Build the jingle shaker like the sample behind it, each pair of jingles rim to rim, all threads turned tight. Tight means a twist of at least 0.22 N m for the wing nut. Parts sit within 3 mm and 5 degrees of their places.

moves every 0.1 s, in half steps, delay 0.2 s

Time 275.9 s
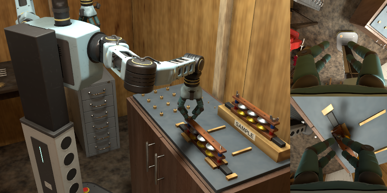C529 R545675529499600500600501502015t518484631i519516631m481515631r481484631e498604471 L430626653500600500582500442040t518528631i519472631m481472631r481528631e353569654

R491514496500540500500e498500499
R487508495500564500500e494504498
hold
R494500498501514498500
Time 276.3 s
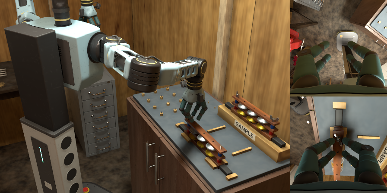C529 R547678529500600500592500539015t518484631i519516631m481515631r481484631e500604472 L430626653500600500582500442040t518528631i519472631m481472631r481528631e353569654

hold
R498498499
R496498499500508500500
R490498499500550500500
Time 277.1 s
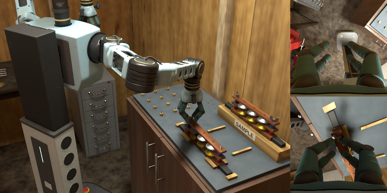C529 R545679529500600500600500496015t518484631i519516631m481515631r481484631e498604471 L430626653500600500582500442040t518528631i519472631m481472631r481528631e353569654

R482500514500644500500e505506503
R485498519500644500500i500499500e508508502
R489498520500644500500e510510503
R494498521500644500500e518512509
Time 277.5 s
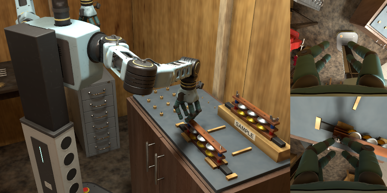C529 R542679531500600500561500421016t518484631i519516631m481515631r481484631e498606471 L430626653500600500582500442040t518528631i519472631m481472631r481528631e353569654

R500500523500644500500t501501501i500498500e522510510
R505500522501646498500e522510510
R509500519501646498500e522510510
R512498516501644498500t501502500e520508511
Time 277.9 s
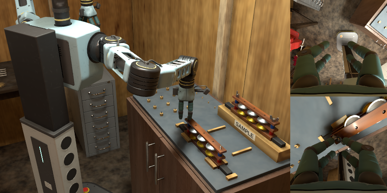C529 R541679534500600500477500403016t518484631i519516631m481515631r481484631e500607472 L430626653500600500582500442040t518528631i519472631m481472631r481528631e353569654

R517498513500644500500e518510509
R519500507500644500500e516510508
R518500503500628500500e511508505
R504494501500546500500t500501499e504500501
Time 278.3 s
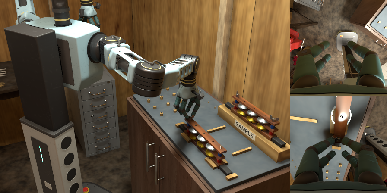C529 R544679538500600500406500467015t519484632i519516631m481515631r481484631e505610474 L430626653500600500582500442040t518528631i519472631m481472631r481528631e353569654

R490488497500452500500i500498500
R479482494500386500500t499501499e484492490
R475478491500362500500i500499500e479494486
R478480488500358500500t499499500i500501500e478498488
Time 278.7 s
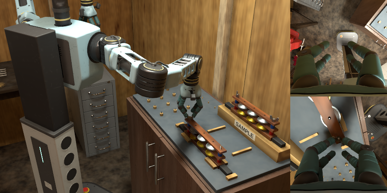C529 R545678538500600500400500492014t519485631i519515631m481515631r481484631e505609474 L430626653500600500582500442040t518528631i519472631m481472631r481528631e353569654

R482484483500356500500t500499500e474496487
R487490480500356500500e474492489
R492494477500356500500e474492487
R496498476500356500500e478492490
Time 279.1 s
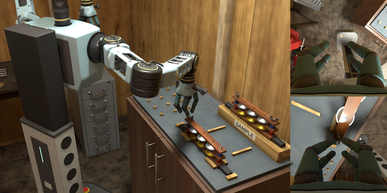C529 R542675536500600500441500419014t518485631i519515631m481515631r481484631e501609472 L430626653500600500582500442040t518528631i519472631m481472631r481528631e353569654

R500498475500356500500e481490493
R506500477499356502500e486492492
R509500480499356502500e493492496
R515498483500356500500e499496502
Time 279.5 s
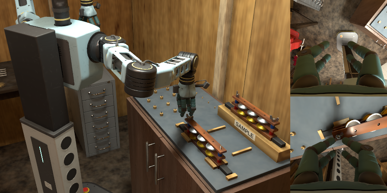C529 R541674532500600500526500403014t519485631i519515631m481515631r481484631e497607470 L430626653500600500582500442040t518528631i519472631m481472631r481528631e353569654

R518498488500356500500e504496501
R519504492500356500500e508498502
R519508497500356500500e515498506
R522516502500356500500e522498510
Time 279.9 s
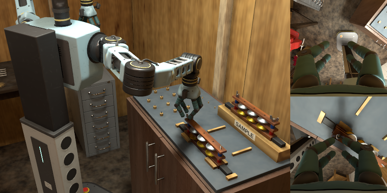C529 R544674529500600500591500459015t519485631i519515631m481515631r481484631e496606470 L430626653500600500582500442040t518528631i519472631m481472631r481528631e353569654

R519518505500372500500e522500510
R506518502500454500500e511500505
R489514495501548498500e494500498
R479508494501614498500e484500492
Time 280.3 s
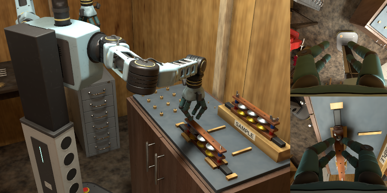C529 R547677529499600500590501543015t519485631i519515631m481515631r481484631e500606472 L430626653500600500582500443040t518528631i519472631m481472631r481528631e353569654

R474502497501638498500e482502491
R475498502500642500500e486506492
R476498506500644500500e492508498
R479498511500644500500e495508497
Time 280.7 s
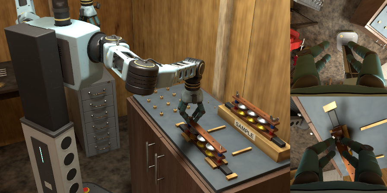C529 R545679529500600500600500497015t519485631i519515631m481515631r481484631e498606471 L430626653500600500582500442040t518528631i519472631m481472631r481528631e353569654

R481500516500644500500e502510501
R485498519500644500500e508508502
R489498520500644500500e513510505
R494498523500646500500i500499499e516510508
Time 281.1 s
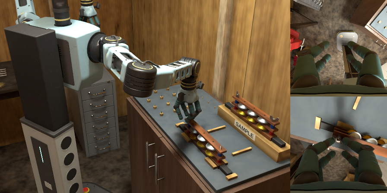C529 R542679531500600500561500421015t519484631i519516631m481515631r481484631e497607471 L430626653500600500582500442040t518528631i519472631m481472631r481528631e353569654

R500500523501644498500e518512509
R505500522501644498500e522512512
R509500519501644498500e520510509
R514498516500644500500e524508512
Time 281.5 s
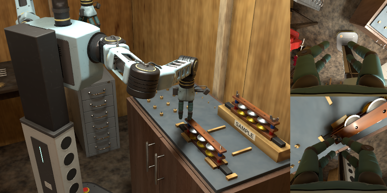C529 R541679535500600500467500406016t519484631i519516631m481515631r481484631e501610472 L430626653500600500582500442040t518528631i519472631m481472631r481528631e353569654

R517498513500644500500e522510512
R519498507500644500500i500498500e518510511
R518498503501630498500e511510507
R504494501500546500500e504500501
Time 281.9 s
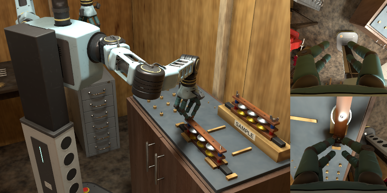C529 R544679538500600500406500466016t519484631i519516631m481515631r481484631e505612474 L430626653500600500582500442040t518528631i519472631m481472631r481528631e353569654

R490488499500452500500
R479482494500386500500t500501500i500497499e486492492
R476478490500362500500i500498499e478496488
R479480486500358500500i500501500e476498488
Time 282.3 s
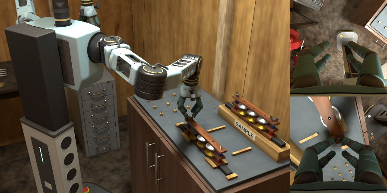C529 R545678538500600500400500492015t519484631i519516631m481515631r481484631e505611474 L430626653500600500582500442040t518528631i519472631m481472631r481528631e353569654

R482484483500356500500e478494490
R487490480500356500500t500499500e478490490
R491494479500356500500e478492490
R496498476500356500500e480490491
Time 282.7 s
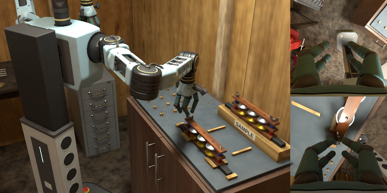C529 R542675536500600500441500419014t519485631i519515631m481515631r481484631e501610472 L430626653500600500582500442040t518528631i519472631m481472631r481528631e353569654

R500500475500356500500e481492493
R506500477500356500500e487494495
R509498480500356500500e490492497
R513498483500356500500e499494502
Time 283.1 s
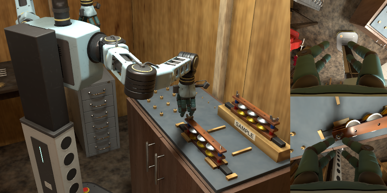C529 R541674532500600500536500407015t519484631i519516631m481515631r481484631e496609470 L430626653500600500582500442040t518528631i519472631m481472631r481528631e353569654

R518500488500356500500e504496501
R520504493500356500500e511496505
R521508497500354500500e517498506
R520514501500354500500e520498509
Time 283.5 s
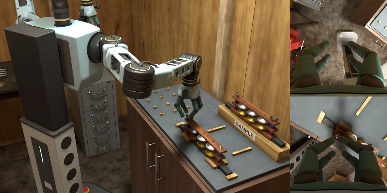C529 R543674529500600500591500459015t519484631i519516631m481515631r481484631e496608470 L430626653500600500582500442040t518528631i519472631m481472631r481528631e353569654

R517518505500372500500e522494510
R504518501498454499500e510498503
R491514496499540498500e495500497
R487508495501564498500
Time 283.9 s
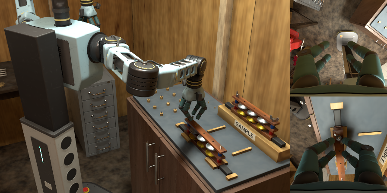C529 R548677529499600500587500549015t519484631i519516631m481515631r481484631e500607472 L430626653500600500582500443040t518528631i519472631m481472631r481528631e353569654

R490502497500542500500
hold
R498498499500504500500
hold
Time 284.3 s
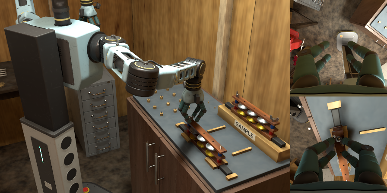C529 R546679529500600500597500523015t519484631i519516631m481515631r481484631e499607471 L430626653500600500582500442040t518528631i519472631m481472631r481528631e353569654

hold
R490498499500544500500
R482498499500588500500e487504493
R477498502501618498500e488508497
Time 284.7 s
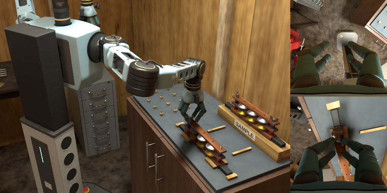C529 R546679529500600500598500522015t519484631i519516631m481515631r481484631e499607471 L430626653500600500582500442040t518528631i519472631m481472631r481528631e353569654

R478498505501622498500e489510495
R482500506500608500500t500501500i500499500e495506497
R486500507500592500500e498506499
R488500507500578500500e498508499
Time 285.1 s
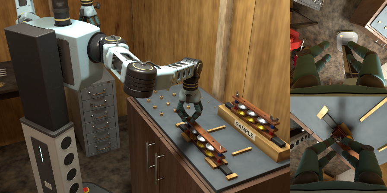C529 R543679529500600500593500462017t518484631i519517631m481515631r481484631e497608470 L430626653500600500582500443040t518528631i519472631m481472631r481528631e353569654

R490498508500574500500
R492498508500572500500i500498500
R492500508500572500500
R494500509500572500500e504506501
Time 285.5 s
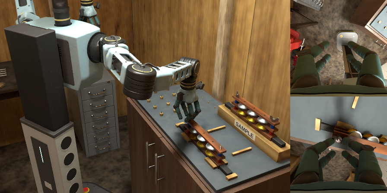C529 R541679531500600500556500417016t518484631i519517631m481515631r481484631e497609471 L430626653500600500582500442040t518528631i519472631m481472631r481528631e353569654

R493500511501572498500i500498499e504506501
R495500511501574498500t501502499i500498499e504510501
R497500512500574500500e508510502
R499498510500572500500i500497499
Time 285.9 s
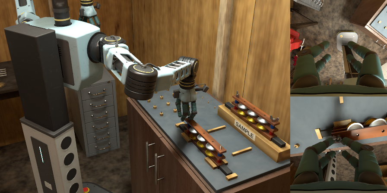C529 R541679533500600500515500401016t518484631i519516631m481515631r481484631e498610471 L430626653500600500582500442040t518528631i519472631m481472631r481528631e353569654

R499498510500572500500
R501498511500572500500t500502500
R501498511502572501500e511508507
R504498509501572498500e509508504
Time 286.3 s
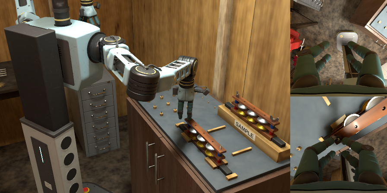C529 R541679534500600499476499403016t519484631i519516631m481515631r481484631e500611472 L430626653500600500582500442040t518528631i519472631m481472631r481528631e353569654

R504500509501574498500i500496499e509508504
R504500507500574500500t501503499e509508504
R506498508500574500500
R507498506500572500500
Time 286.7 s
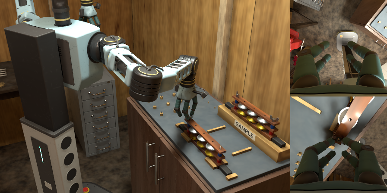C529 R542679536500600500437500423017t518484631i519517631m481515631r481484631e501612472 L430626653500600500582500442040t518528631i519472631m481472631r481528631e353569654

R507498506500572500500
R507498504500574500500i500495498e506506502
R508500502500572500500e507506504
R506500502501558498500i500494498e503510503
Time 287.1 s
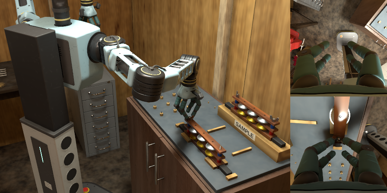C529 R543679538500600500410500457017t518484631i519517631m481515631r481484631e503612474 L430626653500600500582500442040t518528631i519472631m481472631r481528631e353569654

R504498501501540498500
R502498501500530500500t502505498
R502498499500526500500
R496498499500494500500i500493498
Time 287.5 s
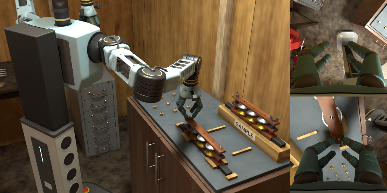C529 R545679538500600500400500494018t518483632i519517631m481515631r481484631e504614474 L430626653500600500582500442040t518528631i519472631m481472631r481528631e353569654

hold
hold
Rt502506498i500493498
hold
